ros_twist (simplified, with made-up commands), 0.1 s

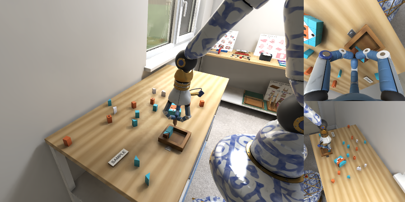R 403 -44 80, 0 0 -100, -25 97 0, 7, tips 0 -11 133, 10 6 133, -10 6 133. Base. Camera 247 479 489, 40 -75 -52, -87 -50 5

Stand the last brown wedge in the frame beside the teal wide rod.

twist: {linear: {x: 0.002, y: -0.003, z: -0.007}, angular: {x: 0.12, y: -0.10, z: 0.09}}
gripper: {position: 0.004}
thumb: {thumb_x: 0.000, thumb_y: 0.000, thumb_z: 0.000}
index: {index_x: 0.000, index_y: 0.000, index_z: 0.000}
middle: {middle_x: 0.000, middle_y: 0.000, middle_z: 0.000}
cmd_vel: {linear: {x: 0.000, y: 0.000}, angular: {z: 0.00}}
